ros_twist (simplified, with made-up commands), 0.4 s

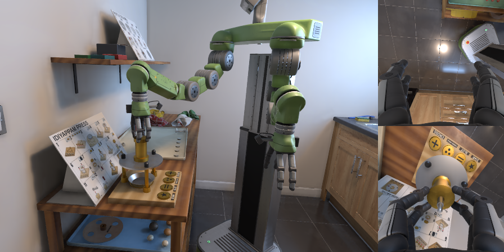R 650 -33 1081, -2 -1 -100, 17 98 -2, 42, tips 19 -29 146, 18 29 146, -18 29 146, -18 -29 146. L 357 411 1026, 0 0 -100, -61 -79 0, 126, tips 18 74 147, 18 -74 146, -18 -74 147, -18 74 147. Base. Camera 1027 808 1378, -57 -78 -26, -81 58 4

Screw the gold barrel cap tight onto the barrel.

right_twist: {linear: {x: -0.001, y: -0.001, z: -0.001}, angular: {x: -0.03, y: -0.03, z: -2.04}}
right_gripper: {position: 0.027}
right_thumb: {thumb_x: 0.000, thumb_y: 0.000, thumb_z: 0.000}
right_index: {index_x: 0.000, index_y: 0.000, index_z: 0.000}
right_middle: {middle_x: 0.000, middle_y: 0.000, middle_z: 0.000}
right_ring: {ring_x: 0.000, ring_y: 0.000, ring_z: 0.000}
left_twist: {linear: {x: 0.000, y: 0.000, z: 0.000}, angular: {x: 0.00, y: 0.00, z: 0.00}}
left_gripper: {position: 0.126}
left_thumb: {thumb_x: 0.000, thumb_y: 0.000, thumb_z: 0.000}
left_index: {index_x: 0.000, index_y: 0.000, index_z: 0.000}
left_middle: {middle_x: 0.000, middle_y: 0.000, middle_z: 0.000}
left_ring: {ring_x: 0.000, ring_y: 0.000, ring_z: 0.000}
cmd_vel: {linear: {x: 0.000, y: 0.000}, angular: {z: 0.000}}
